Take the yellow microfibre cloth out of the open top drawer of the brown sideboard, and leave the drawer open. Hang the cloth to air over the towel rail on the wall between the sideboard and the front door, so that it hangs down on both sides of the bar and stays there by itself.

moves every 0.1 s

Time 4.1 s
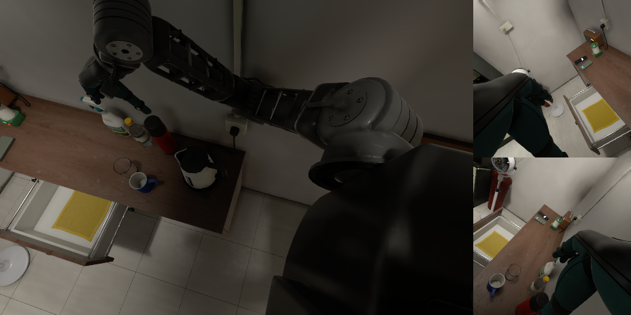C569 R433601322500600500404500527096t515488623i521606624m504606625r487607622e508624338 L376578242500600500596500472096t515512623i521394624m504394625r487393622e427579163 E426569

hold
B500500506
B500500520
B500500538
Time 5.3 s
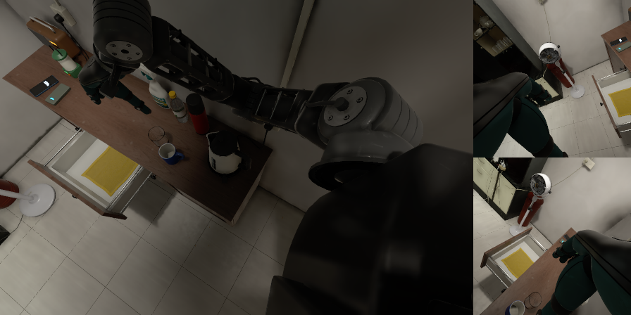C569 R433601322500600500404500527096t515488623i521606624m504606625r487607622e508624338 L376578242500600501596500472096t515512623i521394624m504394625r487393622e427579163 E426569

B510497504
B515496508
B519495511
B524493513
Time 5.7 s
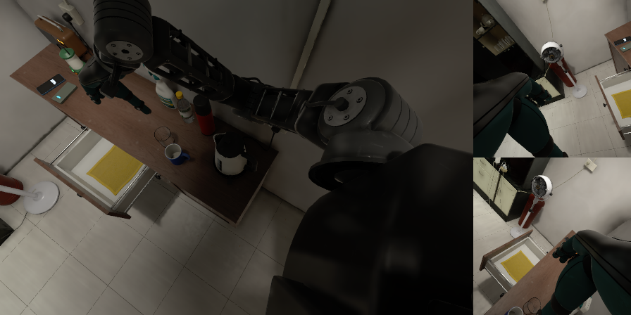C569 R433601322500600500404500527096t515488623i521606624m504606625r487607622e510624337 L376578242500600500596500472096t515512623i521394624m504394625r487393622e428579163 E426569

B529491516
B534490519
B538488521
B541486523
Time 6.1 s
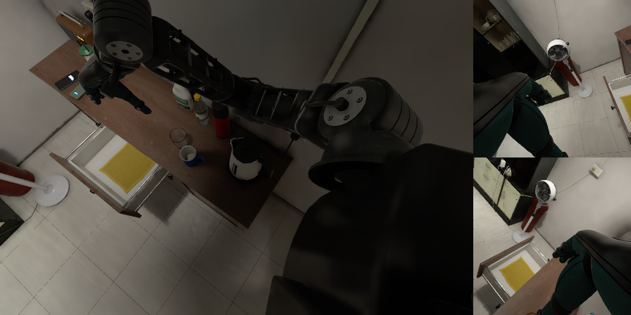C569 R433601322500600500404500527096t515488623i521606624m504606625r487607622e511624336 L376578242500600501596500472096t515512623i521394624m504394625r487393622e429579162 E426569

B545484525
B549482528
B553479529
B556477531
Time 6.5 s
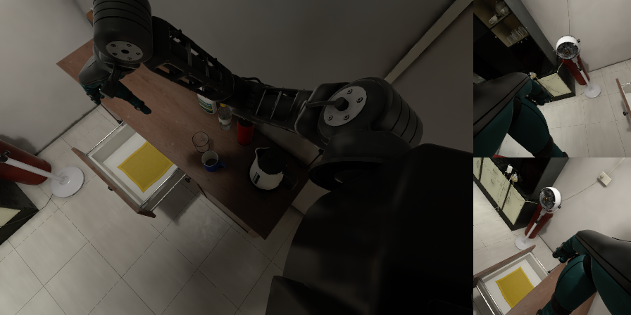C569 R433601322500600500404500527096t515488623i521606624m504606625r487607622e512624336 L376578242500600501596500472096t515512623i521394624m504394625r487393622e429579162 E426569

B558474532
B560472534
B562469535
B564466537
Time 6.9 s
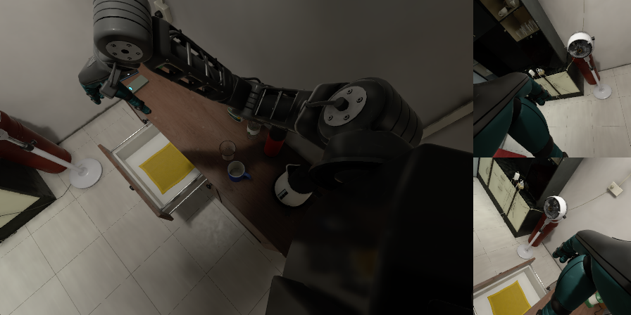C569 R433601322500600500404500527096t515488623i521606624m504606625r487607622e512624335 L376578242500600501596500472096t515512623i521394624m504394625r487393622e429579161 E426569

B565463538
B566461538
B566459539
B565456539
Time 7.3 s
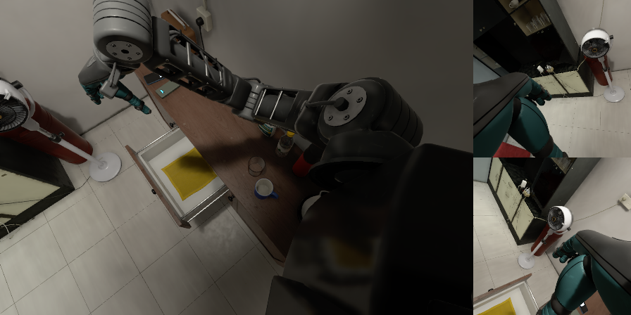C569 R433601322500600500404500527096t515488623i521606624m504606625r487607622e512624335 L376578242500600501596500472096t515512623i521394624m504394625r487393622e429579161 E426569

B564454540
B563452539
B562450539
B560449539
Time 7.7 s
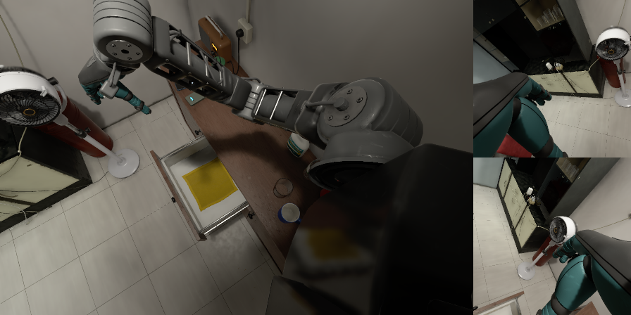C569 R433601322500600500404500527096t515488623i521606624m504606625r487607622e512624334 L376578242500600501596500472096t515512623i521394624m504394625r487393622e429579161 E426569

B558449539
B554448538
B551448537
B549448536
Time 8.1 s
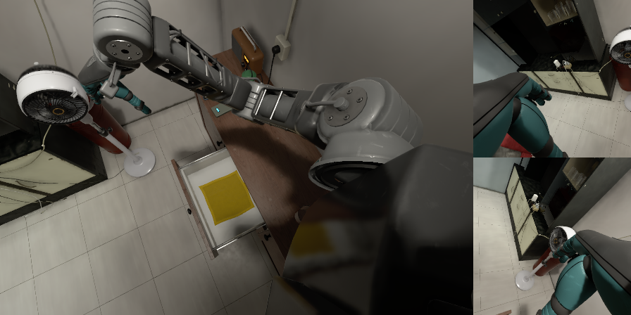C569 R433601322500600500404500527096t515488623i521606624m504606625r487607622e511624335 L376578242500600501596500472096t515512623i521394624m504394625r487393622e428579161 E426569

B546449535
B542450533
B539452531
B535454530
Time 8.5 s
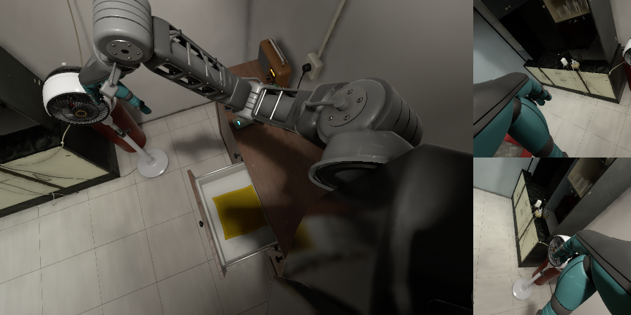C569 R433601322500600500404500527096t515488623i521606624m504606625r487607622e510624335 L376578242500600501596500472096t515512623i521394624m504394625r487393622e428579161 E426569

B532456528
B529459526
B526462524
B522465522
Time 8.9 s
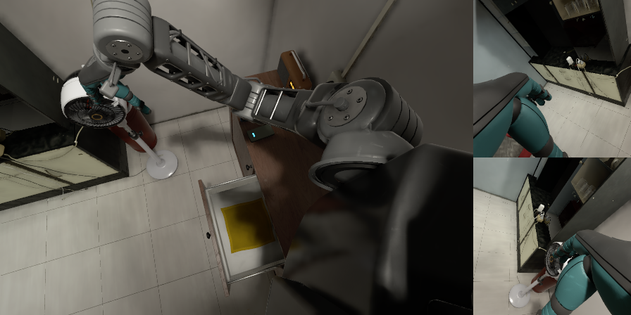C569 R433601322500600500404500527096t515488623i521606624m504606625r487607622e510624336 L376578242500600501596500472096t515512623i521394624m504394625r487393622e427579162 E426569

B519469520
B517473517
B514477514
B511480512
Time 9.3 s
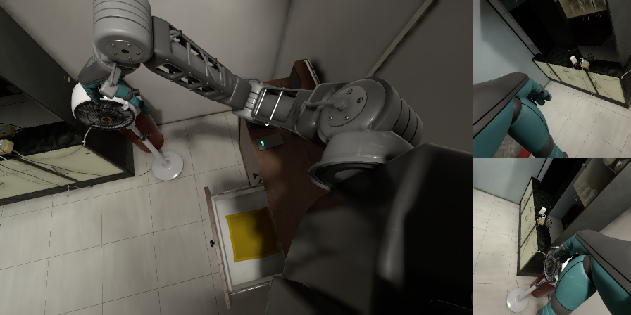C569 R433601322500600500404500527096t515488623i521606624m504606625r487607622e509624337 L376578242500600501596500472096t515512623i521394624m504394625r487393622e427579162 E426569

B508484510
B506489507
B504494504
hold
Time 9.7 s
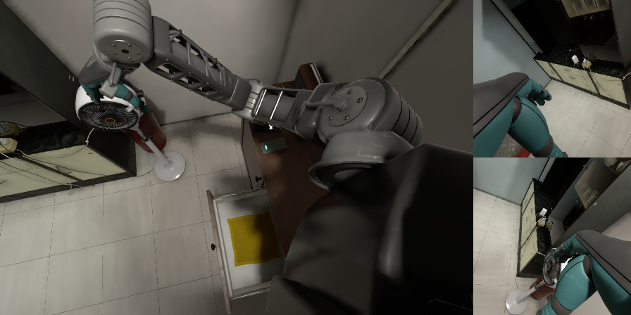C569 R433601322500600500404500527096t515488623i521606624m504606625r487607622e508624337 L376578242500600501596500472096t515512623i521394624m504394625r487393622e427579163 E426569

hold
hold
hold
hold
R500502500 L500502500
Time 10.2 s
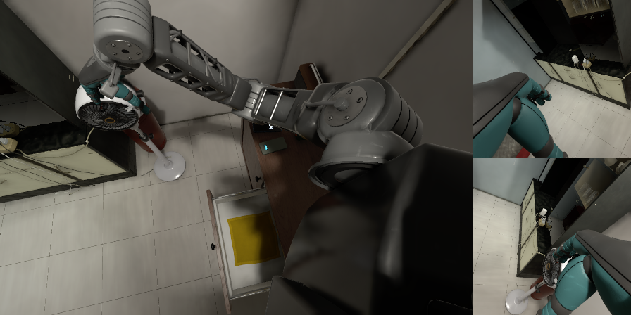C569 R433601322500600500404500527096t515488623i521606624m504606625r487607622e508624338 L376578242500600501596500472096t515512623i521394624m504394625r487393622e427579163 E426569

R500506500e500506500 L500506500e500506500
R500512500e499513500 L500513500e500513500
R500518500e499519500 L500519500e500519500
R500523500e501522500 L500523500e500522500
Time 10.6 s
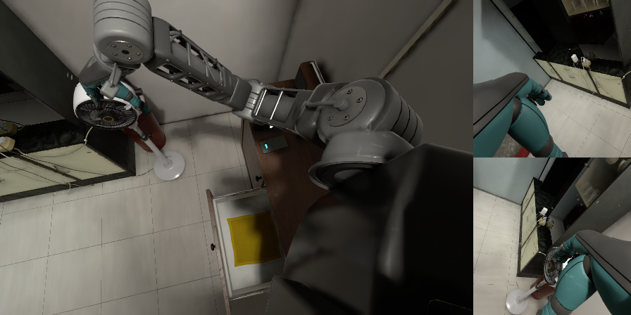C569 R433601322500600500404500527096t515488623i521606624m504606625r487607622e508624338 L376578242500600501596500472096t515512623i521394624m504394625r487393622e427579163 E426569

R500528500e504525500 L500527500e501525499
R500527500e504525500 L500527500e500525499
R500524500e502523500 L500524500e500523499
R500521500e500522500 L500521500e500522500
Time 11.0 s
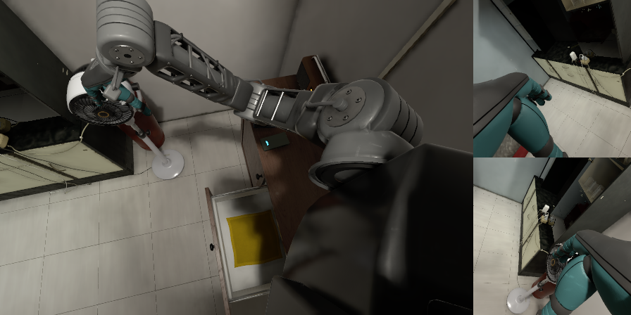C569 R433603322500600500404500527096t515488623i521606624m504606625r487607622e510625337 L376580242500600501596500472096t515512623i521394624m504394625r487393622e428580162 E426569

R500522500e500522500 L500522500e500522500
R500521500e499522500 L500521500e500521500
R500521500e499522500 L500521500e500522500
R500522500e500522500 L500521500e500522500
